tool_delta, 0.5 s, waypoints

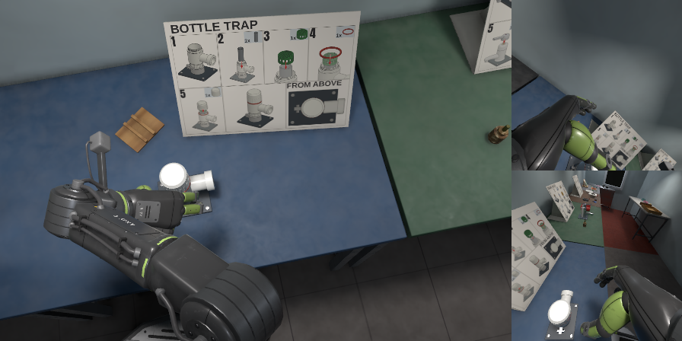R -168 824 241, -3 92 38, 99 9 -12, 76, tips 15 2 124, 24 92 126, 6 92 126, -10 40 66, -21 39 59. L -429 673 245, 87 18 47, 50 -24 -83, 96, tips 15 12 123, 21 -106 124, 4 -106 125, -13 -107 122, -28 -104 102. Base. Camera 1096, -1 94 33, 100 1 0

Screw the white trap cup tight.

done
